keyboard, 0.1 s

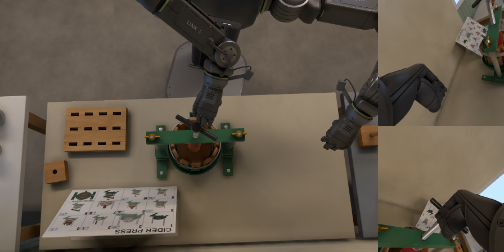R 56 871 197, -3 94 -33, -35 -32 -88, 0, tips 18 37 68, 15 39 104, 5 37 63, -8 34 55, -19 32 50. L 384 906 155, -5 99 -8, 55 10 83, 0, tips 18 -37 67, 15 -40 105, 5 -37 62, -8 -34 55, -19 -32 50. Base. Camera 2048, 0 98 21, 100 0 0

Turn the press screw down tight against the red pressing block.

R> a1 s16
